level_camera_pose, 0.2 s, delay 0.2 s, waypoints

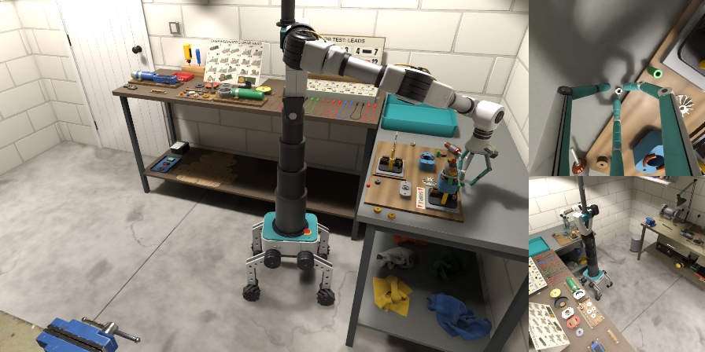R 785 798 1154, 0 100 0, -93 0 36, 29, tips 0 -21 200, 18 11 199, -18 11 199. Base. Camera 1658, -1 54 84, 100 2 0
R696699538500600500407500536029t500500500i500500500m500500500 B500500500

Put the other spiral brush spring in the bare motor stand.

R695701539500600500407500536029m501500500 B500501500
